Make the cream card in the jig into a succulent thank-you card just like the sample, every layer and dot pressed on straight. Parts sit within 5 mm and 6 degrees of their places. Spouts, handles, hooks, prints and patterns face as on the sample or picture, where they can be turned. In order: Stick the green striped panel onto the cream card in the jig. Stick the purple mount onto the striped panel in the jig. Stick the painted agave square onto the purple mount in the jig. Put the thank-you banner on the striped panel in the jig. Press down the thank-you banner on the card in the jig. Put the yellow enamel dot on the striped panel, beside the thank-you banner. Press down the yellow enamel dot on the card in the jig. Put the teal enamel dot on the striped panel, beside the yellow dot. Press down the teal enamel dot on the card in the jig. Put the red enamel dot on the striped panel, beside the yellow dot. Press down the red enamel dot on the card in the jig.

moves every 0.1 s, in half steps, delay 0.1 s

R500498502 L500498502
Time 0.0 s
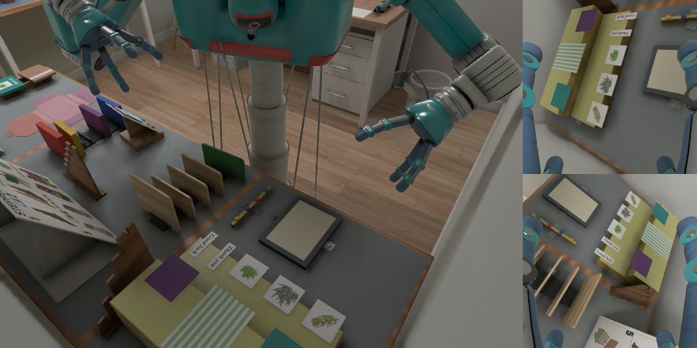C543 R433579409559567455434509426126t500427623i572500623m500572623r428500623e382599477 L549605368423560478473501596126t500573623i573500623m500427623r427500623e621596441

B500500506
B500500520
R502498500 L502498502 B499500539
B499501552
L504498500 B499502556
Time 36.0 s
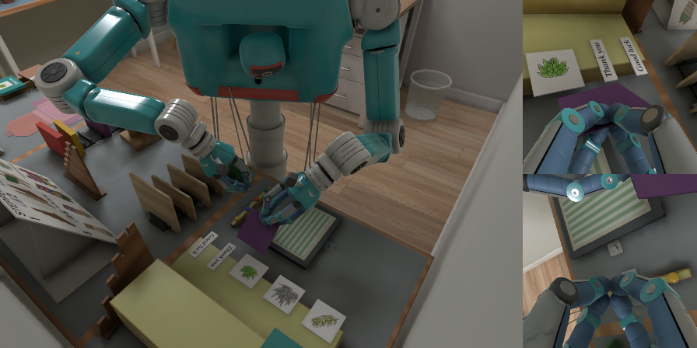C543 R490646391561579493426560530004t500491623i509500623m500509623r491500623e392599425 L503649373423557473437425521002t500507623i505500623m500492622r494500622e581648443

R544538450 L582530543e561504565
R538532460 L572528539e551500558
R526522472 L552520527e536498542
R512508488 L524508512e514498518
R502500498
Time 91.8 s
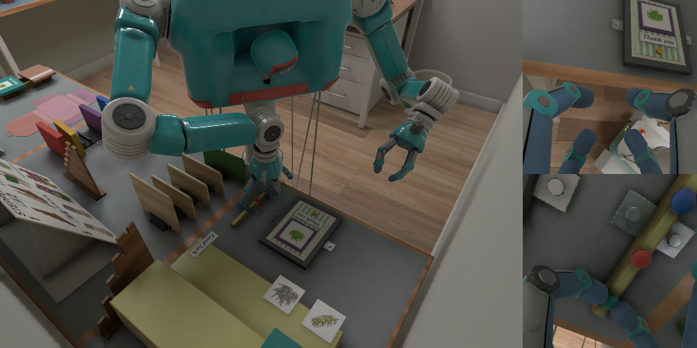C543 R499670414500600500438500579009t500488610i584500617m500511610r416500617e434599387 L570649406444565449427432493039t500526623i526500623m500474623r473500623e603644500

R500494500i499500501
hold
R504484498
R512464494
R528462480498508502500i501500499
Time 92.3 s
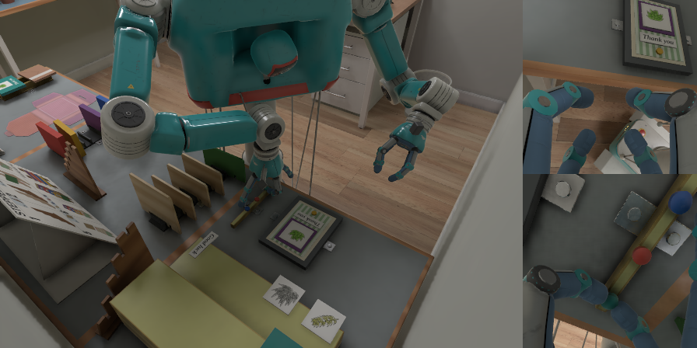C543 R500666413500600500438500579009t500488611i583500619m500511610r417500618e435597386 L570649406444565449427432493039t500526623i526500623m500474623r473500623e603644500

R552474465498520504500
R568490455498530506500
R574500451496538506500i499500500
R570506455496538506500
R558506461496532506500
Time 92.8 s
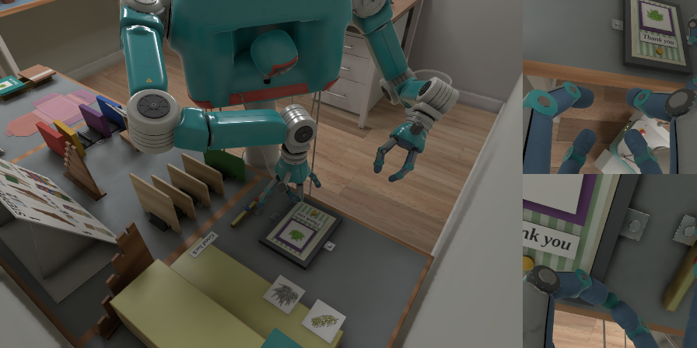C543 R518664401495600499463499593009t500488611i583500618m500511610r417500618e451596389 L570649406444565449427432493039t500526623i526500623m500474623r473500623e603644500

R538504474496522504500
R516500490498510500500
hold
hold
hold
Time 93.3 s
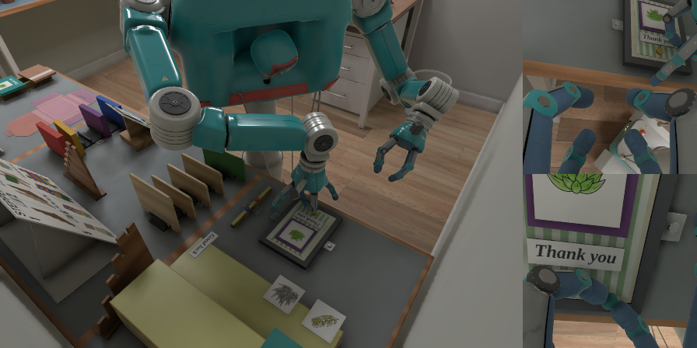C543 R523665398493600498472500596009t500488611i582500618m500511610r417500618e456596391 L570649406444565449427432493039t500526623i526500623m500474623r473500623e603644500

R500510502
R500520502i502500499m500498499r499500500
R500520502t500501499i503500499r498500499
R500514502i504500498r497500498
R500508502i503500498
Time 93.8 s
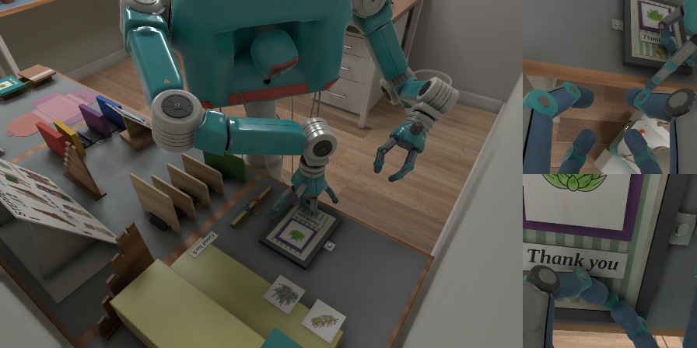C543 R523669398493600498472500596010t500488611i585500617m500511611r415500617e456598392 L570649406444565449427432493039t500526623i526500623m500474623r473500623e603644500

Ri502500498r497500498
Ri502500498
Ri502500498m500499500r498500499
R498496500t500501500i502500499
Ri500500501r501500500
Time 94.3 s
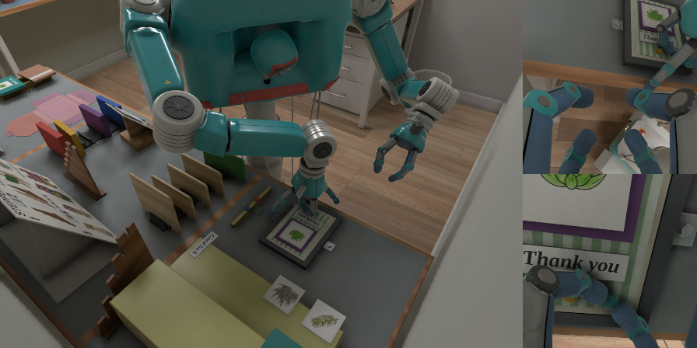C543 R523670398493600498472500596010t500488611i588500615m500511611r412500615e456599392 L570649406444565449427432493039t500526623i526500623m500474623r473500623e603644500

R500496500t500499500i499500501m500501500
Rt500498500m500502500
R500496502t500496499m500504499
Rt500495500m500505500
R500496500i503500498r497500498
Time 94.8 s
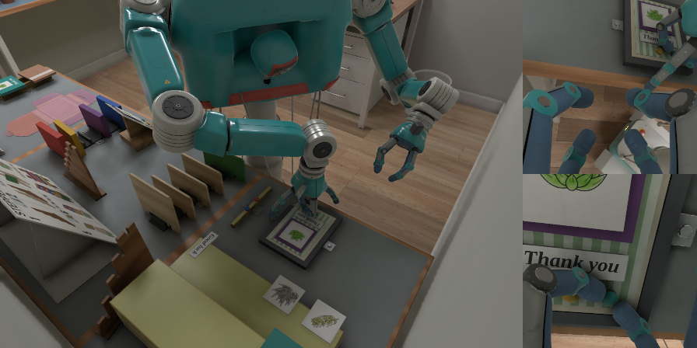C543 R523669398493600498472500596017t500484610i587500616m500515611r413500615e456599392 L570649406444565449427432493039t500526623i526500623m500474623r473500623e603644500

R500494500i506500496m500503500r495500497
R500492502i507500495m500502500r495500497
R500486502i506500495r495500496
R500480500i504500496r495500496
hold
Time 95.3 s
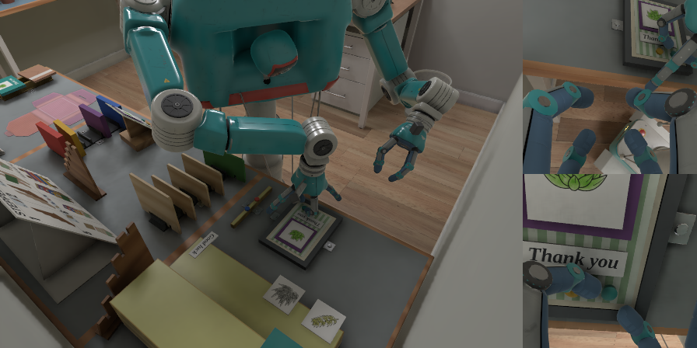C543 R523667398493600498472500596022t500482611i594500610m500518611r407500611e456597391 L570649406444565449427432493039t500526623i526500623m500474623r473500623e603644500

R500494502i502500498
hold
hold
R504494484494498490500
R506494470490498482500
R504504478494500488500
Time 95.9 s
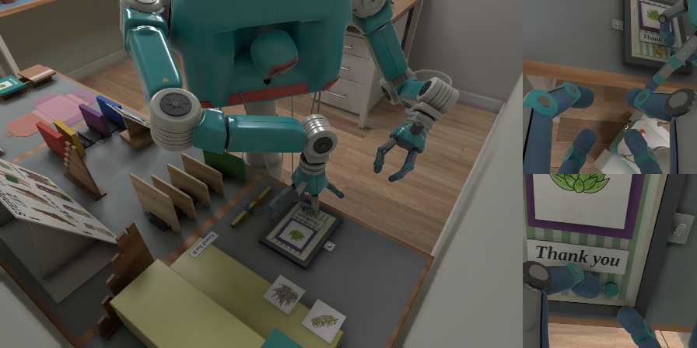C543 R524666396496600496472503596023t500482611i596500609m500518611r404500609e455597391 L570649406444565449427432493039t500526623i526500623m500474623r473500623e603644500

R502514494
R500514502
R498508502
R498506502
R498508502
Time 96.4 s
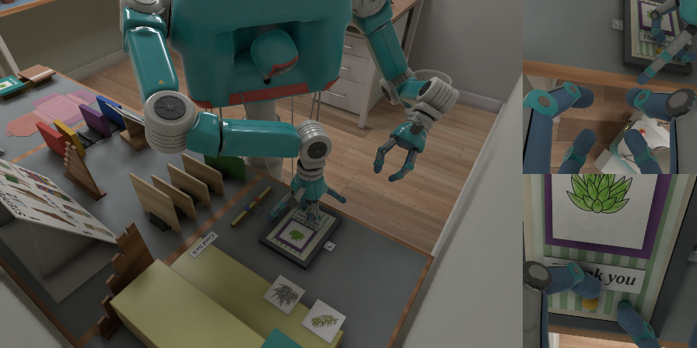C543 R524668393502600494472506596022t500482611i596500609m500517610r404500609e453598390 L570649406444565449427432493039t500526623i526500623m500474623r473500623e603644500

R498508502m500502502
R498508502m500503504
Rm500504505
Rm500505506
Rm500506507
hold
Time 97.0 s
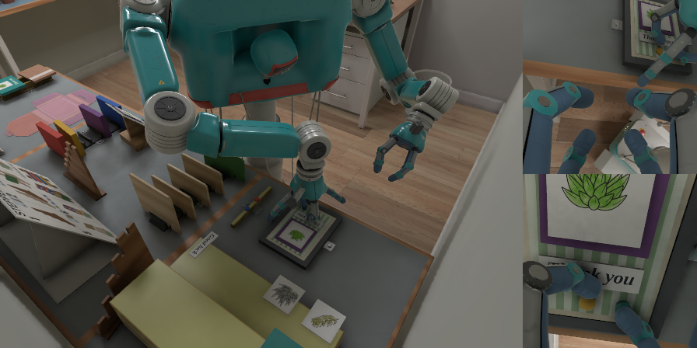C543 R524669394502600494472506596020t500482611i596500609m500515608r404500609e453599391 L570649406444565449427432493039t500526623i526500623m500474623r473500623e603644500

R500506498m500507508
R500500496m500508508
R500494496m500509508
R500486498
R498476500
R488470506500492500500
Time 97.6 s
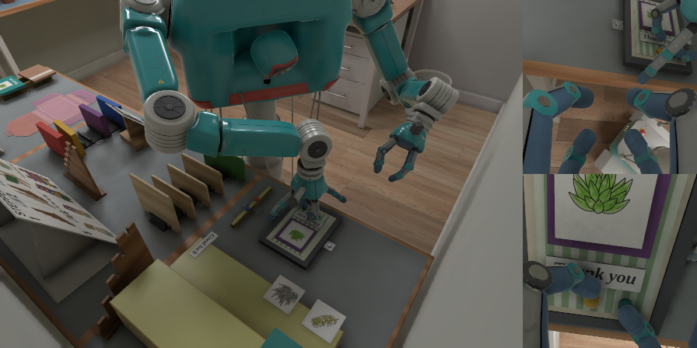C543 R524667393502600494472506596025t500482611i596500609m500520614r404500609e453597390 L570649406444565449427432493039t500526623i526500623m500474623r473500623e603644500

R476470510500480500500m500497497
R456482518502462502500m500495495
R438494525504448502500
R430498529504442502500
R428500529504440504500
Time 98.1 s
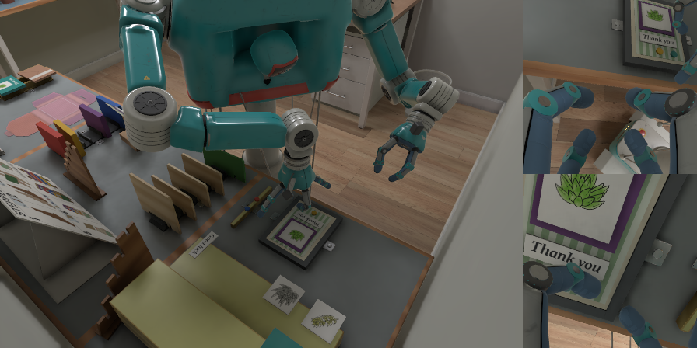C543 R513662398502600496443505582024t500482611i596500609m500519612r404500609e441593386 L570649406444565449427432493039t500526623i526500623m500474623r473500623e603644500

R430500527506440504500m500499500
R432500527506442504500
R442498525504450504500
R454498520502462502500
R474498510502478500500
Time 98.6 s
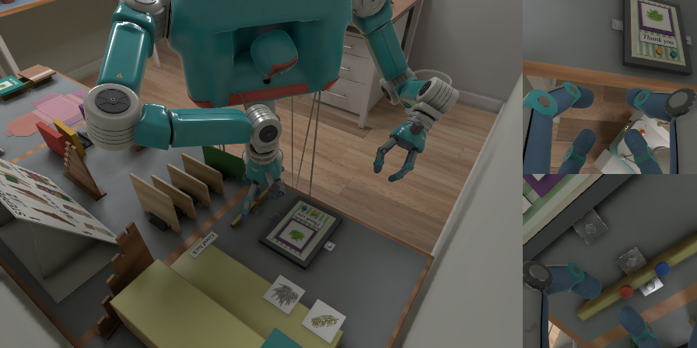C543 R496663404500600500411501545023t500482611i596500609m500518611r404500609e430590384 L570649406444565449427432493039t500526623i526500623m500474623r473500623e603644500

hold
R500498502
hold
R500500502
R500516502500502502500
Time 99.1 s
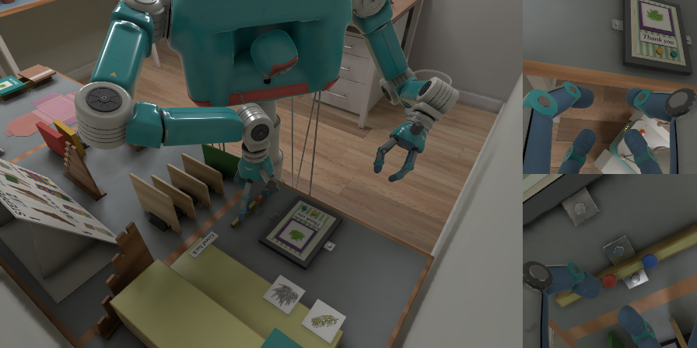C543 R493663406500600500407500537023t500482611i596500609m500518611r404500609e427589384 L570649406444565449427432493039t500526623i526500623m500474623r473500623e603644500

R500532504
R500532504e508516504
R500524502498500500500
R500512502
hold
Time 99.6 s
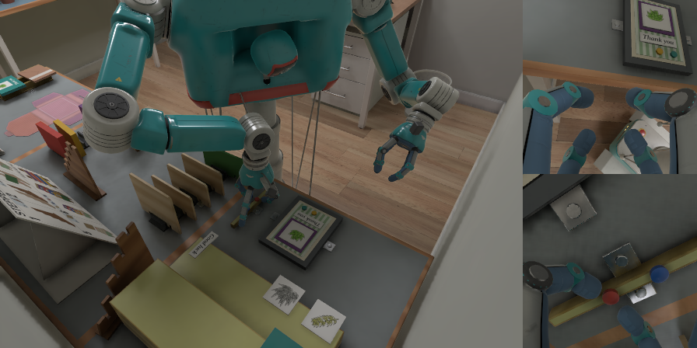C543 R493670406499600500407499537023t500482611i596500609m500518611r404500609e428593385 L570649406444565449427432493039t500526623i526500623m500474623r473500623e603644500

hold
hold
Rt500504500m500495500
hold
Rt500504500m500495500
Rt500504500m500495499
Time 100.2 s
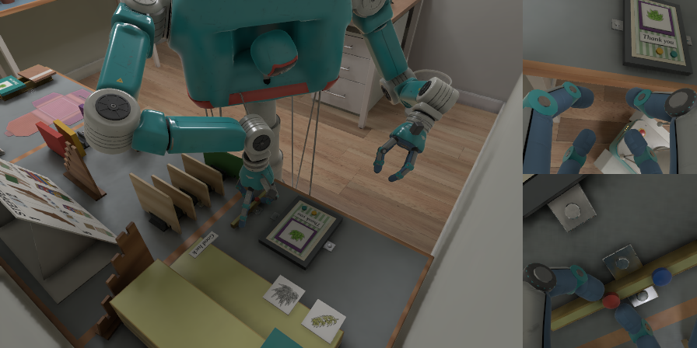C543 R493670406499600500407499537015t500486611i596500609m500514611r404500609e428593385 L570649406444565449427432493039t500526623i526500623m500474623r473500623e603644500

Rt500504500
Rt500501499i500500501m500496498r501500501
Rt500501498i498500502m500496497r505500504
Rt500502498i496500504m500495497
Ri495500504r505500504
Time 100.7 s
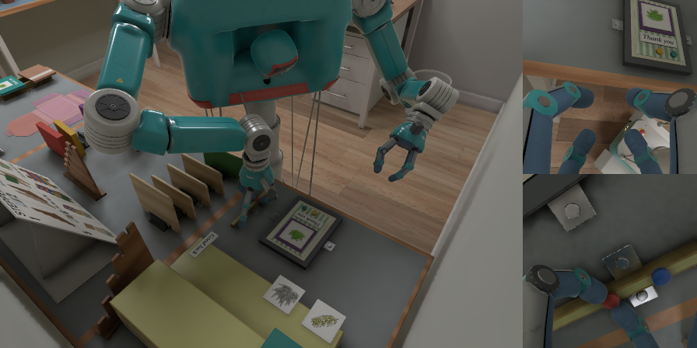C543 R493670406499600500407499537010t500488610i595500610m500511610r407500611e428593385 L570649406444565449427432493039t500526623i526500623m500474623r473500623e603644500

Ri495500504r505500504
Ri495500504r505500504
Ri495500504r506500504
Ri495500503m500496498
Ri498500502
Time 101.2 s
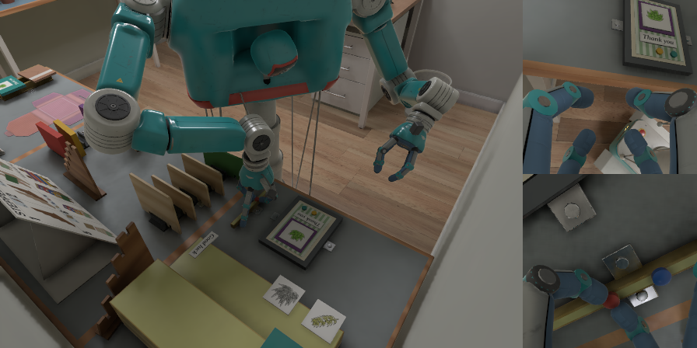C543 R493670406499600500407499537009t500488610i588500615m500511610r414500616e428593385 L570649406444565449427432493039t500526623i526500623m500474623r473500623e603644500

R500496500r503500502
Ri498500501
R500494500i499500500
hold
R500494502i498500501
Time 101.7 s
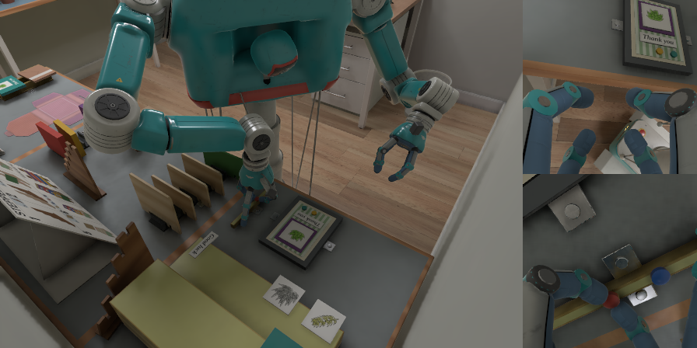C543 R493670406499600500407500537009t500488610i585500617m500511611r417500618e428593385 L570649406444565449427432493039t500526623i526500623m500474623r473500623e603644500

R508484498
R520464492
R542460484500496500500
R568472473498488500500
R586486465496480500500
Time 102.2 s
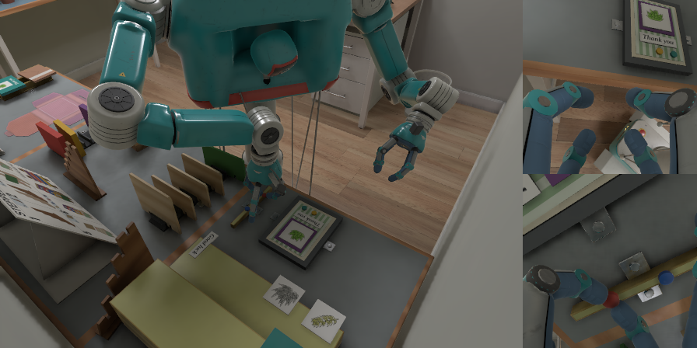C543 R502663402499600499406500533009t500488610i583500618m500511611r417500618e436589384 L570649406444565449427432493039t500526623i526500623m500474623r473500623e603644500

R592498463496474502500
R592504463496470502500
R592506465494470500500
R586506465494472500500
R574504469496476500500
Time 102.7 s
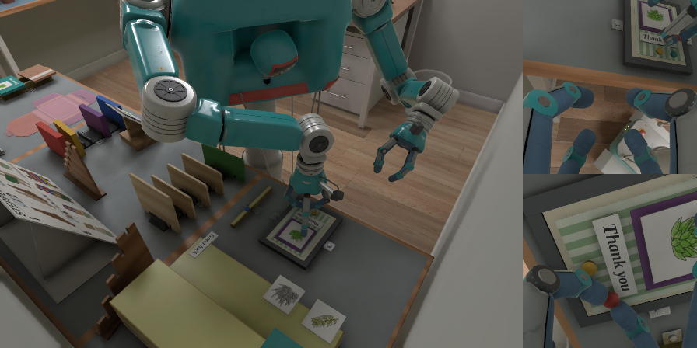C543 R525664393499600495401499510009t500488610i583500618m500511611r417500618e455589388 L570649406444565449427432493039t500526623i526500623m500474623r473500623e603644500

R550500478496484500500
R522500492
hold
R498498500500500498500
hold
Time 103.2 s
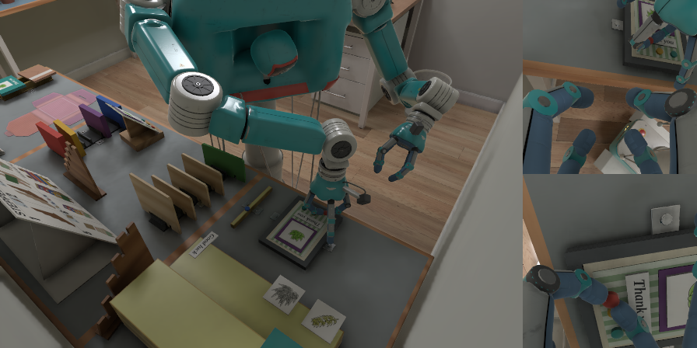C543 R534665389499600493400499500009t500488610i583500618m500511611r417500618e466590393 L570649406444565449427432493039t500526623i526500623m500474623r473500623e603644500

hold
R500508504m500497498r499500499
R500520506t500501500i501500499
R500522506500498500500i502500499m500497499r497500498
R500514502i503500498m500498499r497500498
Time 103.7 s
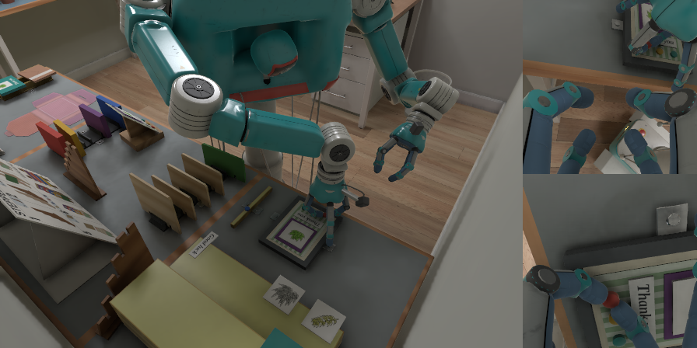C543 R535669390500600493400500500009t500488611i584500618m500511611r416500618e466592394 L570649406444565449427432493039t500526623i526500623m500474623r473500623e603644500

R498506500i503500498r497500498
Ri503500498r497500498
Rt500501499r497500498
Ri502500499
Rm500499499
